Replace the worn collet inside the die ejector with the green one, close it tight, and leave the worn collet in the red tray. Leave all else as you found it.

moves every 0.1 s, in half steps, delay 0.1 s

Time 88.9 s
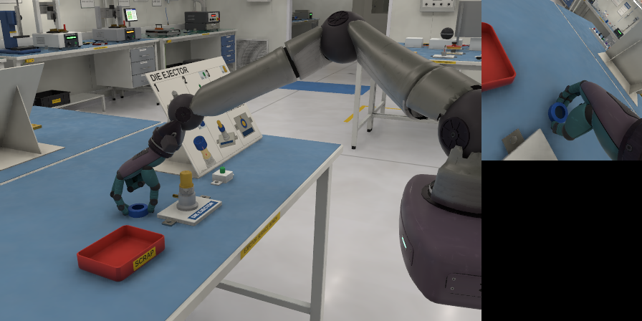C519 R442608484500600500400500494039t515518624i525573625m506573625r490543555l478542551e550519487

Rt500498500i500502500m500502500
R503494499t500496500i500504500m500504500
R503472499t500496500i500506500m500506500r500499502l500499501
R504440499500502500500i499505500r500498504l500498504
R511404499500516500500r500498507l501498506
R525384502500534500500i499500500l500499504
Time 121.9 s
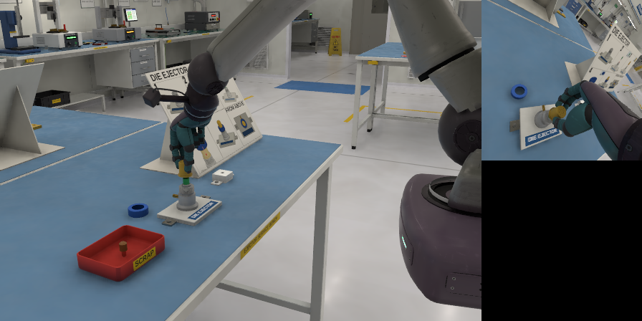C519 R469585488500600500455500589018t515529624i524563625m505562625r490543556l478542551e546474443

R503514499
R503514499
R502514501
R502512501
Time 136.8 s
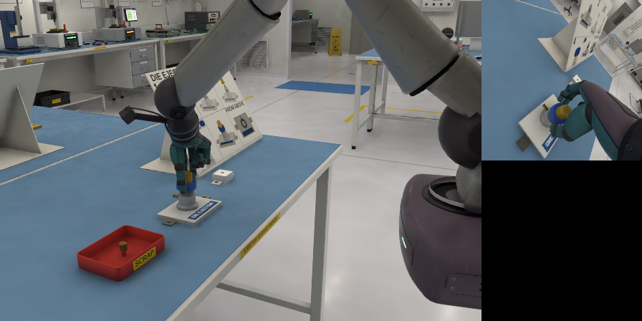C519 R468594488501600500478500598048t515515624i524579626m506578625r490541563l479539558e532479432

R506500496500380500500r500500502
R506500496497392501500r500500502
R504500499497406501500l501500501e579500614
R504498501499418502500r500499501
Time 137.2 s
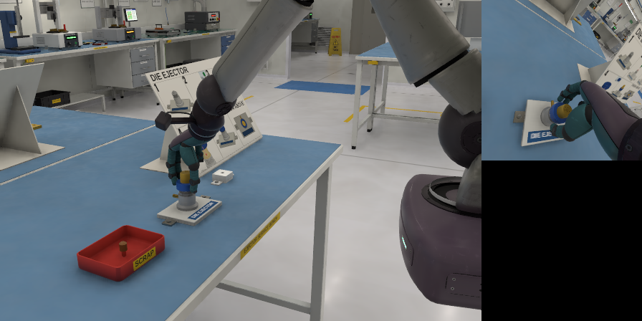C519 R469595487502600500424502565048t515515624i524579626m506578625r490541565l478539559e543476444

R501498503499426502500
R501496503499426504500e624564670
R501494504499422504500
R499490504499418504500
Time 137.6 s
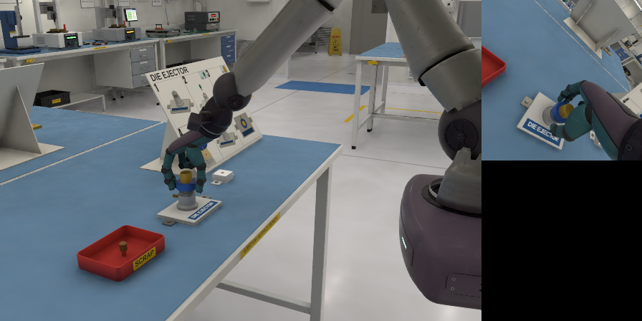C519 R469596486502600500406502533048t515515624i524579626m506578625r490540566l479539560e560484469

R498488506499412504500
R499488508497402503500
R502490507497390503500
R504492506497378503500e509686570
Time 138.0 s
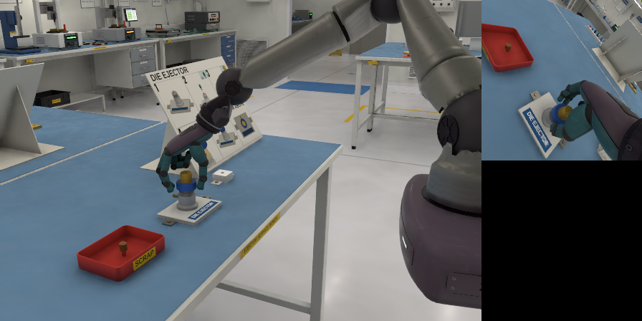C519 R468595487502600501403502475048t515515624i524579626m506578625r490540566l479539560e576512492

R503494503495368503500e456658538
R504498501496362501500
R503500497496360501500
R504500495496358499500e359558467
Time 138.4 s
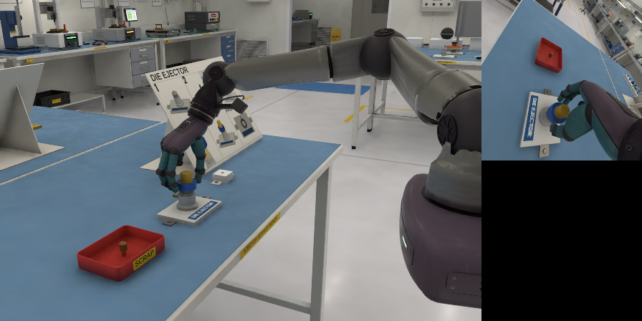C519 R469594488500600502446501416048t515515624i524579626m506578625r490540566l479539560e566533496

R504498495496358499500
R504498495497374497500
R502496494499398497500
R501496496499432497500
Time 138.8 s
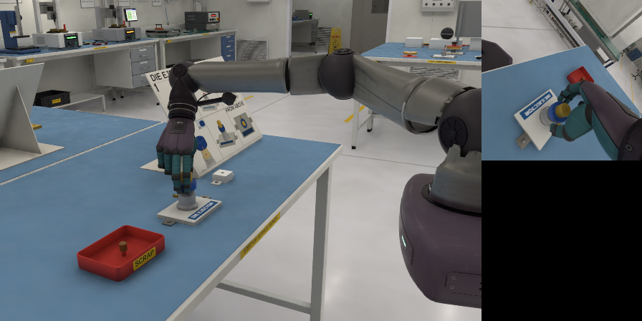C519 R469595488499600500509500400048t515515624i524579626m506578625r490540566l479539560e545538489

hold
R503498499501484498500
hold
hold
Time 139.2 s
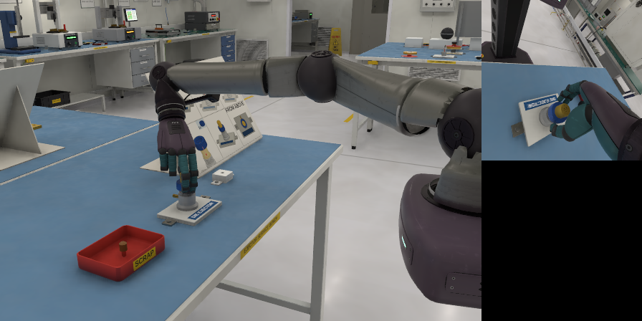C519 R469594487500600500531500405048t515515624i524579626m506578625r490540566l479539560e540538486

hold
Rt500505500i500494500m500495500
hold
Rt500505500i500494500m500495500
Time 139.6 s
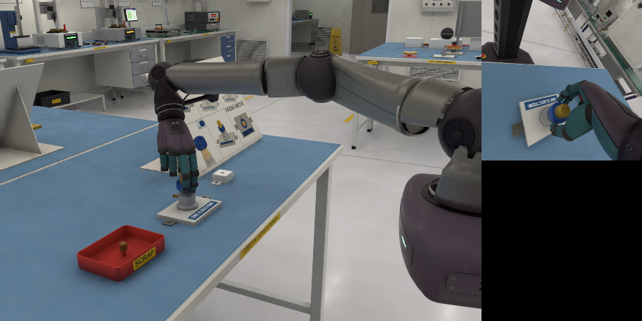C519 R469594487500600500531500405041t515518624i524574626m506575625r490540566l479539560e540537486

Rt500499500i500494500m500495500
Ri499499500m500495500
Rt500506499i499496499m500497499
Rt501516497i499493498m500496498r500500497l500500498
Rt501523495i499489497m500492496
R501498498500510500500r500500497l501500497
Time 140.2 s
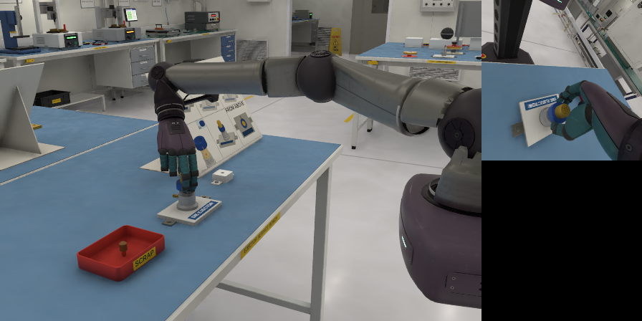C519 R469594487500600500531500405037t515520624i524572625m507572625r490540563l479539558e540538486

R501498498500530500500i498488497m499490497r500500497l501501497
R503498499500560500500e558504534
R501498498502592501500t503520496i498489498r500500497l500500498
R503498499500618500500r500500497l500500498
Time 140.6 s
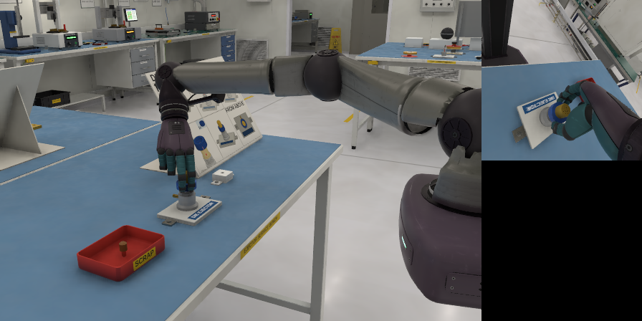C519 R469594487500600501504501400036t514520624i524572625m506571625r490540561l479540555e548537490

R503498499499632502500e641478550
R503498499499638502500m500491498r500501497l500501498
R503498499499640504500
R503498497499638504500e605408500
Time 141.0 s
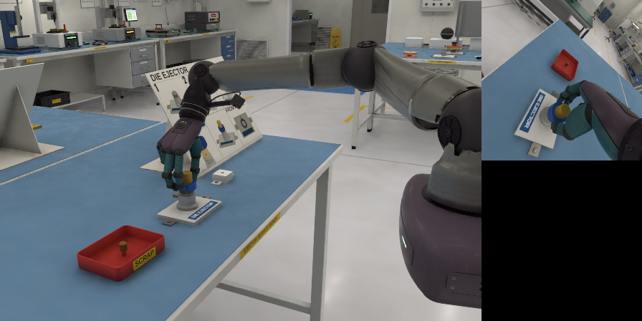C519 R469594488501600501428502431036t515520624i524572625m506571625r490541557l479540552e569531497

R503498497499632504500t501521495r500501499l500501499
R502498494501624504500
R502500494501610503500
R502500494501598503500t502521495r499501499l500501499
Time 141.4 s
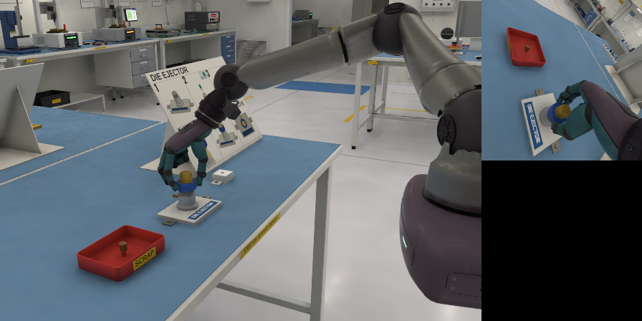C519 R469595488501600501401501485036t513520624i524571625m505571625r490541557l478541552e576508491

R504500495499588502500
R503500497499582502500e385356347
R503500497501576503500t506521496r500501500
R503498497502570501500
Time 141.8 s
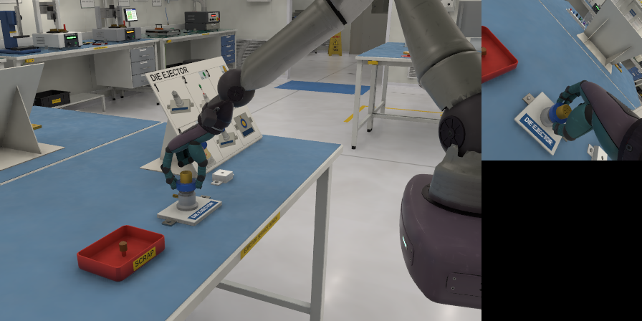C519 R469595487500600500405501532036t511520624i524571625m505572625r490542556l478542551e559483468

R503498499502566501500
R503498499502568501500t508520496e392470339
R503498499503576499500
R501496498503584499500e414504363
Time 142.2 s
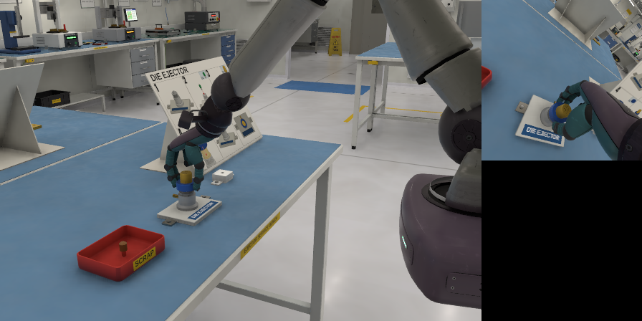C519 R469595488500600499429501570036t515521624i524573626m505572625r490543556l478542551e542476443

R499496496503592499500
R499496496503606499500
R499498496503622499500
R499498496503634499500t502520495i499487497e431552454
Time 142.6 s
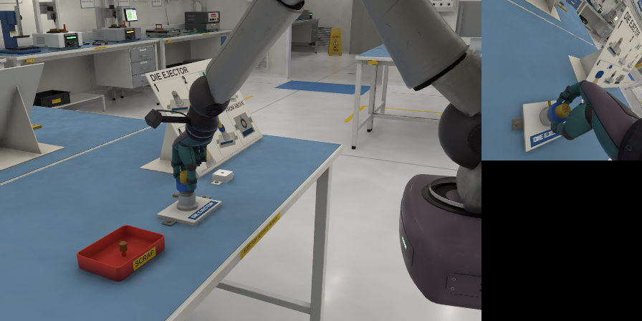C519 R469595488500600499473501596036t516520624i524572626m505571625r490543556l478542551e530479426

R499498496503638499500
R499498496503640499500
R499498496501640498500
R499498496501642498500
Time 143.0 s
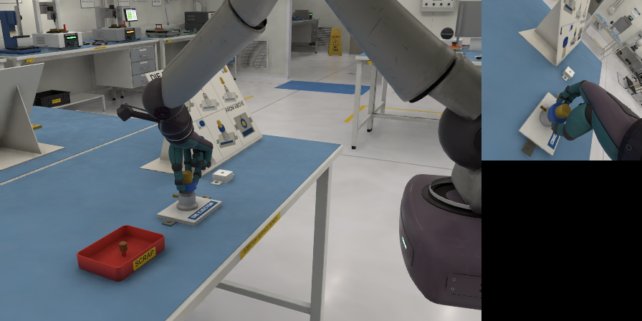C519 R469595488499600501557500582036t514520624i524571625m506571625r490543556l478542551e519490424

R499498496498636499500
R499498496498618499500t505521495i498489497e457588555
R499498496498592499500
R501498496499558497500
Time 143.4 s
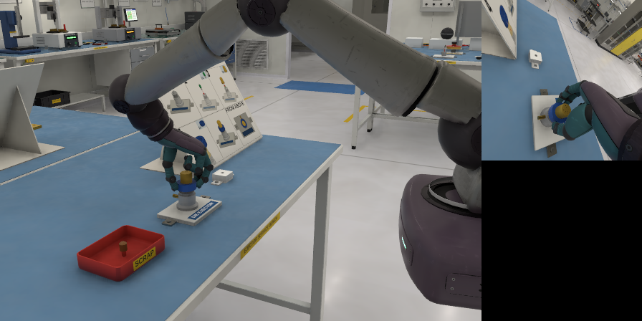C519 R469595488499600501593500536036t514520624i524572625m505572625r490543556l478542551e511504431

hold
hold
hold
hold
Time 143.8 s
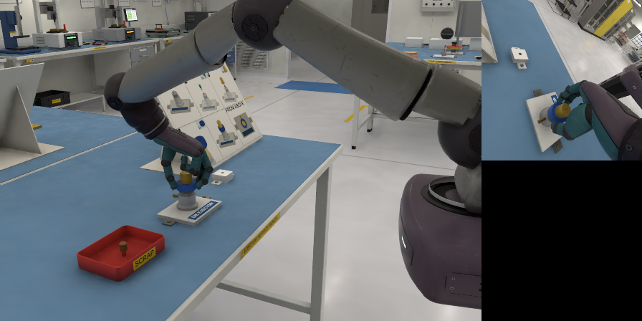C519 R469595487500600501597499524036t515520624i524572625m505572625r490543556l478542551e510507433

Rt503519496
R501498498500498500500t501509499i499494499m500496499
R501498498500494500500t500499500i500501500m500501500
R501498498500476500500t500498500i500502500m500502500
R500498500500456500500t500496500i500504500m500504500
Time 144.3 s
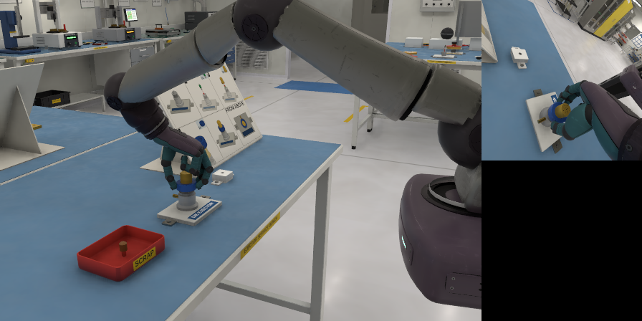C519 R469595487500600500596500528040t516519624i524574626m505573626r490543556l478542551e510506433

R500498500500422500500t500495500i500505500m500506500r500499502l500499502
R502496501500392500500t500497500m501506500r500499504l500499503
R503496499500372500500m501503500l501498506e552410456
R503496499500362500500i499500500m501500500r500499506l501499503
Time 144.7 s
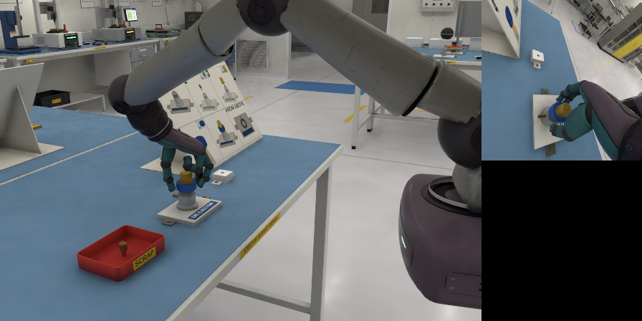C519 R469595488500600500569500572049t515515624i524579626m506580626r490542559l478541554e515495425

R503498499500358500500l501498503
R501500496501358498500r500499505l501499503
R502500494501358498500r500500502
R502500494500360500500r500500502l500500502
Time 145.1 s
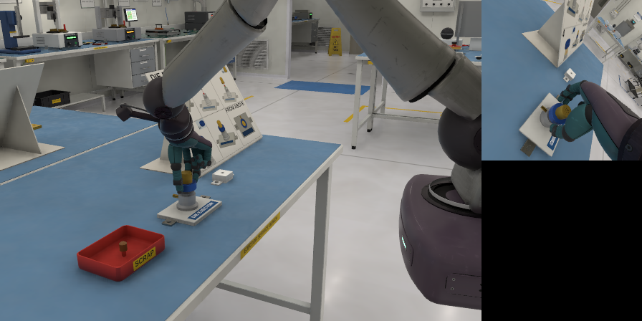C519 R469595488501600500497500600049t515515624i523579626m507579626r490540565l479539558e526483424

R504498495500370500500
R505500497499380502500
R505500497499392502500
R504500501499408502500e590492638
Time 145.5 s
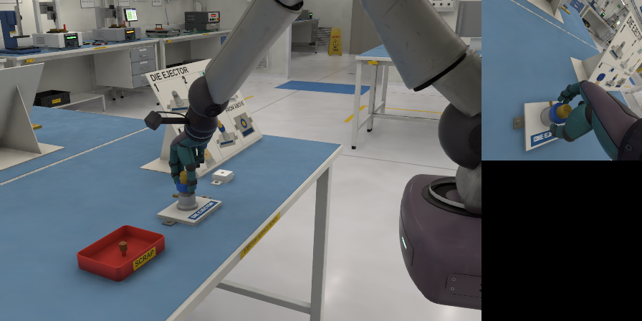C519 R469595487501600500434501575049t515515624i523579626m507579626r490541566l478539559e536477435

R504496501499420502500e601508655
R501494503499426502500e612528662
R501494503499428502500
R499494504499422504500e634588682
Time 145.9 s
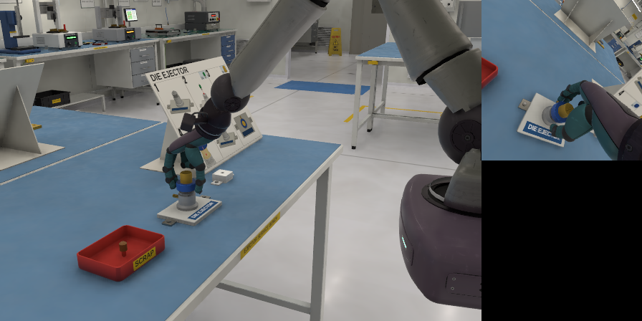C519 R469596486502600500408502539049t515515624i523579626m507579626r490541566l478539559e553480460

R499492504499416504500
R500488506497410503500
R502486507497396503500
R501488509497382503500
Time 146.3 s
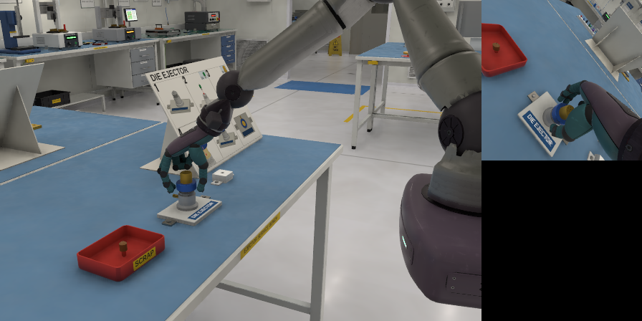C519 R469596486502600501400502498049t515515624i523578626m507579626r490541566l478539559e572501487

R502490507497370503500
R504494506495362503500
R504498501495358503500e414624512
R505500497496358501500
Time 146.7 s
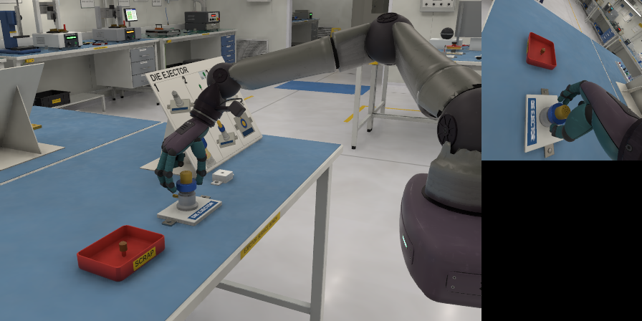C519 R468594488501600502426502432049t515515624i523578626m507579626r490541566l478539559e569528496

R505500497496358499500
R503498497497362497500
R504498495497378497500e365526444
R504496495497402497500
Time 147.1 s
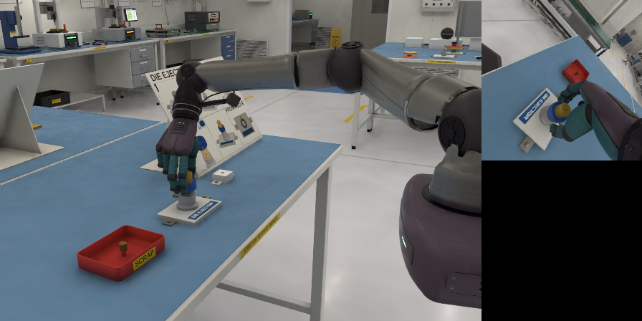C519 R468595488499600501504501400049t515515624i523578626m507579626r490541566l478539559e548535490

R503496497497438497500
R503496497499468497500
R503498499
hold
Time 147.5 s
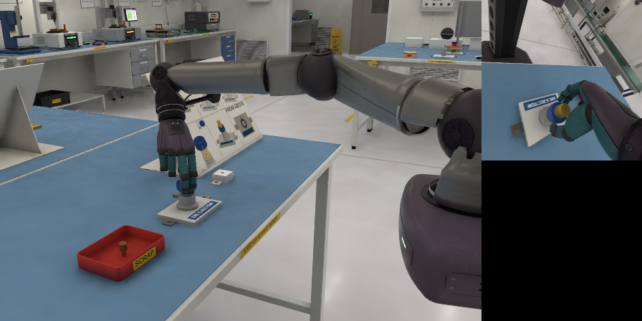C519 R469594487500600500531500405049t515515624i523578626m507579626r490541566l478539559e540537486

hold
hold
Rt500505500i500495500m500494500
hold
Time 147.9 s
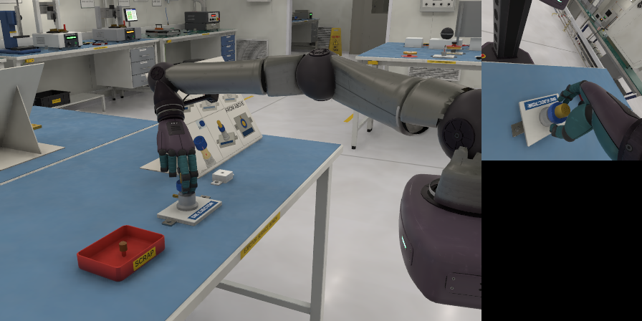C519 R469595487500600500531500405047t515516624i523577626m507577626r490541566l478539559e539537486

Rt500505500i500495500m500494500
Rt500499500i500495500m500494500
Rt499500500i500499500m500498500
R503498499t500508499i500496499m500496498r500500499
Rt501517497i499493498m499493497r500500497l501500497
Rt502522495i499490497m499491496
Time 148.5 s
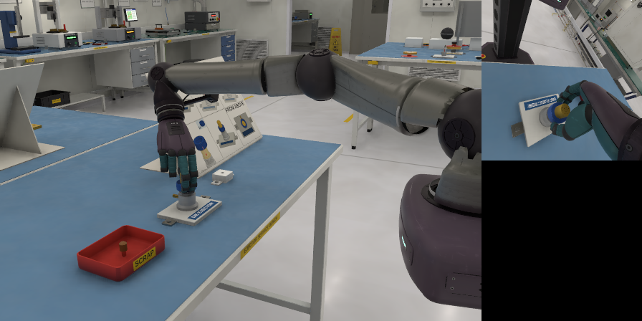C519 R469595487500600500531500405038t515519624i524573625m506572625r490541565l479539559e539537486

R503498499500512500500t502520496i499491498r500500497
R503498499500534500500t502520495i499489498m500490497r500500497l501501498
R503498499502566501500l501501498e570498537
R503498499502598501500r500500497l500500498
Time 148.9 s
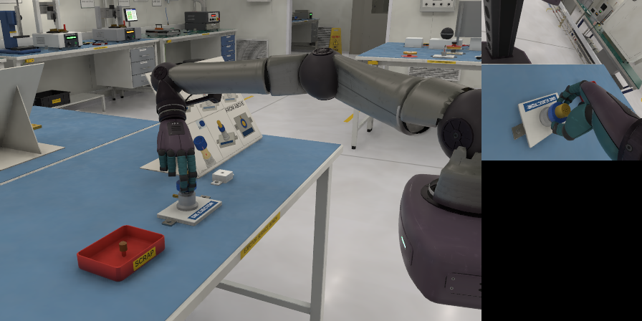C519 R469595487500600501509501400037t515520624i524572625m506572625r490541561l479540555e544536488

R503498499499622502500i499490498l500500498
R503498499499636502500t502520496r500501497l500500498
R503498499499640502500e641448531
R503498497499642502500r500501498l500501498
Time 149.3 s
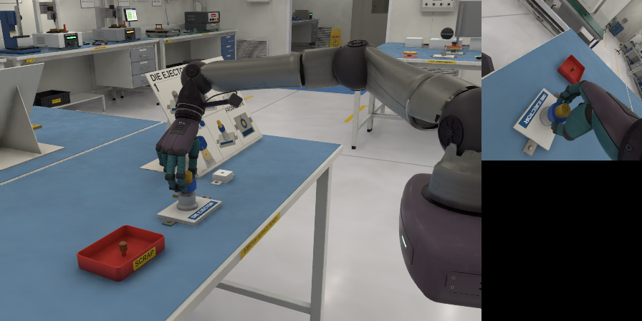C519 R469595488501600501440502420037t515520624i524572625m506572625r490541558l479540553e565531496

R503498497499638504500
R503498497499634504500t503520495r499501498
R504498495501624504500e506334435
R504500495501612504500l500501499
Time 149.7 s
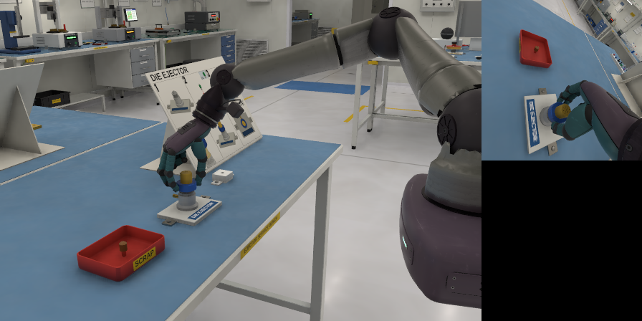C519 R469595488502600501403502474037t515520624i524572625m506571625r490542556l478541551e575511492

R504500493501600504500
R504500495499592502500
R504498495499584502500e373370327
R503498497501578503500t506521495r500501500e373404322
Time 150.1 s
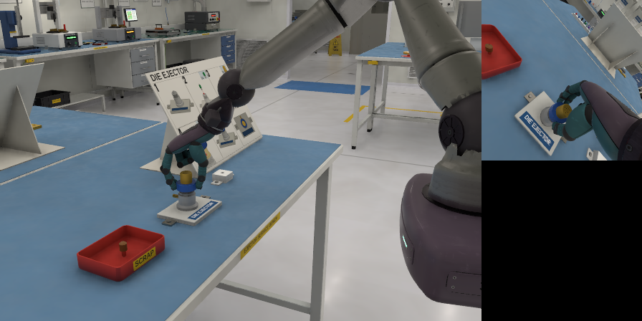C519 R469595488501600500404501527036t513520624i524572625m506572625r490542556l478542551e560485470

R503498497501574503500
R501496496502574501500e386462333
R501496496502584501500
R499496496502596501500
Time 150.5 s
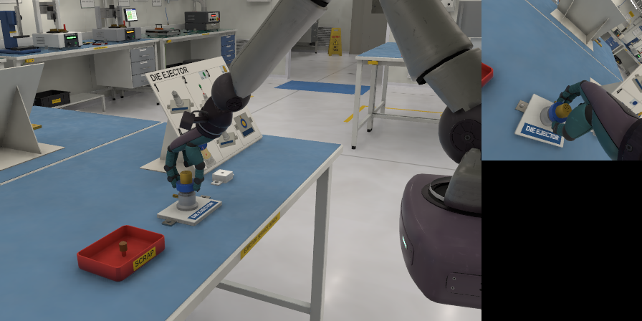C519 R469595488501600499424501565036t515520624i524572625m506572625r490543556l478542551e542476444

R499496496502612501500
R499496496502624501500
R499496496502634501500e431544440
R499496496503638499500
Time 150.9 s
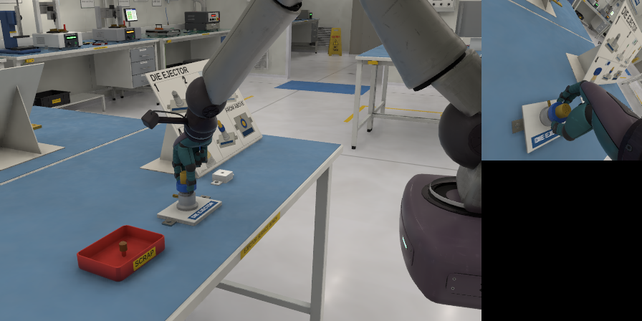C519 R469595488500600499489501599037t515520624i524572625m506571625r490543556l478542551e529480427

R499496496503640499500
R499496496503642499500
R499496496500642500500e432588522
R499496497500642500500
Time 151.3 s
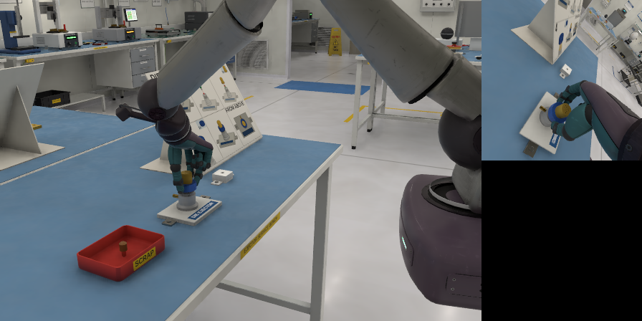C519 R469595487500600500555500583037t515520624i524572625m506572625r490543556l478542551e518492426

R499498497500630500500
R499498497501610498500
R501496498498578499500
R501496498498544499500
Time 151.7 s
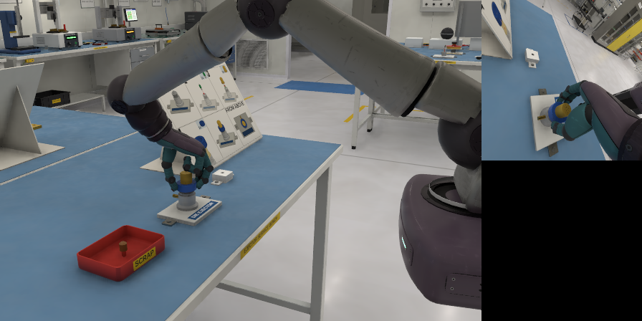C519 R469595487500600501594500533037t515520624i524572625m506572625r490543556l478542551e511505433

hold
R500496500500508500500
hold
hold
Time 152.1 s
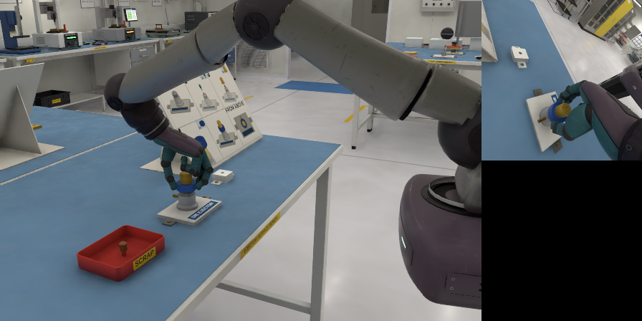C519 R469595487500600500597500524037t516520624i524573625m506572625r490543556l478542551e510507434

R500496500500498500500t502515497i499491498m500492498
R500496500500492500500t501505499i499497499m500497499
R500496500500476500500t500499500i500501500m500501500
R500498500500456500500t500497500i500503500m500503500
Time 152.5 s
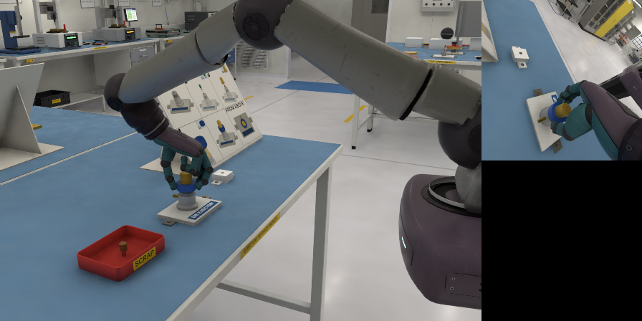C519 R469595487500600500596500528039t516519624i523574625m506573626r490543556l478542551e511506434

R502498501500422500500t500495500i500505500m500505500e524444466
R503498499500392500500i500504500
R503498499500372500500i500502500m500503500
R501498496500362500500r500500503l500499501
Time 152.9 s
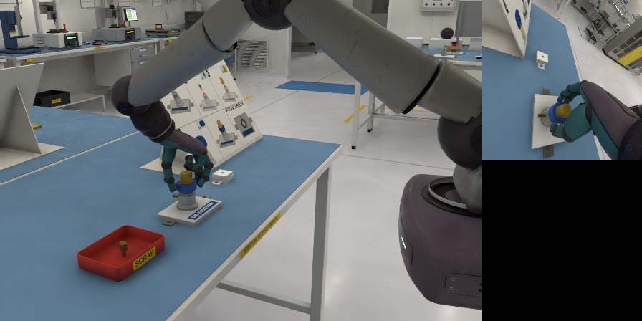C519 R469595488500600500569500572048t516515624i524578625m506578626r490543556l478542551e516495427

R501498496501358498500t499500500r500499504l501498505
R502498494501358498500r500498507l500498504e569424495
R504500495500358500500r500499504l501499506
R504500495500360500500r500500503
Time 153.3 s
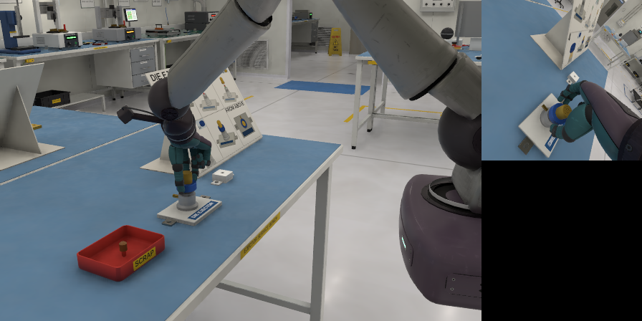C519 R469595488501600500488500599048t515515624i524578625m506578626r490541563l478539557e526482425

R504500495500368500500r500500502l501500504
R504500495498378499500r500500502l500500502
R503500497497390501500
R503498499499406502500r500499501e587494633
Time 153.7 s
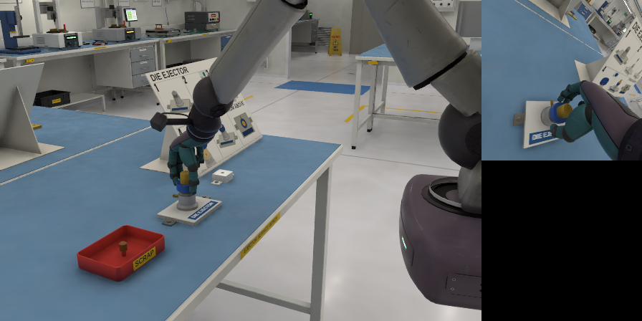C519 R469596487502600500428502570048t515515624i524578625m506578626r490541565l478539559e537477437

R502498501499418504500r500499501e597510647
R502496501499426502500
R501496503499428502500e623558672
R501494504499424504500r500500501e636592678
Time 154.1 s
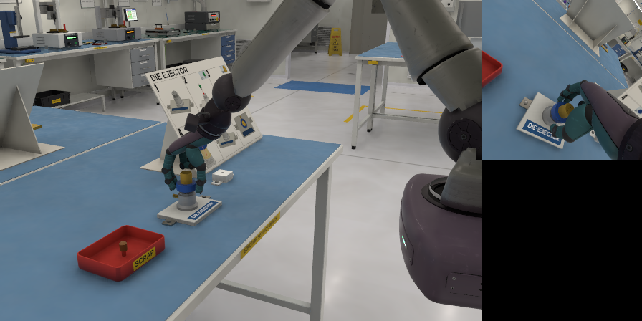C519 R469596486502600501406502533048t515515624i524578625m506578626r490540565l478539559e553480461

R501492504499418504500
R501490504497412503500
R500488506497400503500
R500488506497386503500
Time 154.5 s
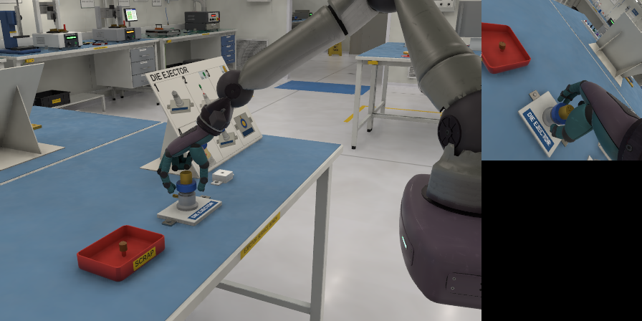C519 R469596487502600501402502483048t515515624i524578625m506578626r490540566l478539559e572502487

R503492505497374503500
R503494503495366503500
R504498499496360501500e416624513
R503498497496358501500
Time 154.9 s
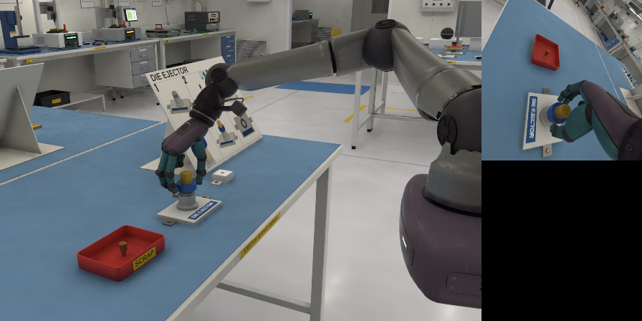C519 R468595488501600502432502427048t515515624i524578625m506578626r490540566l478539559e570528496

R503500497496358499500
R503498497496360499500
R504498495497376497500
R504496495497400497500
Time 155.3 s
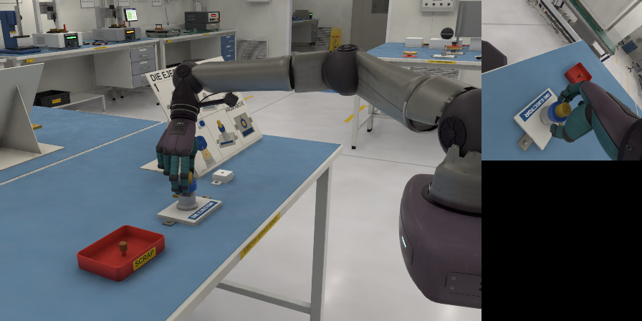C519 R468595488499600501503501400048t515515624i524578625m506578626r490540566l478539559e548536491

R504496495499434497500e428512462
hold
hold
hold
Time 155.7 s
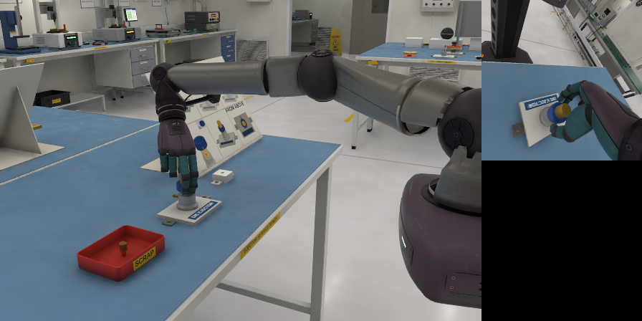C519 R469595487500600500531500405048t515515624i524578625m506578626r490540566l478539559e540537486

hold
hold
Rt500505501i500495500m500494500
hold
Rt500505500i500495500m500494499
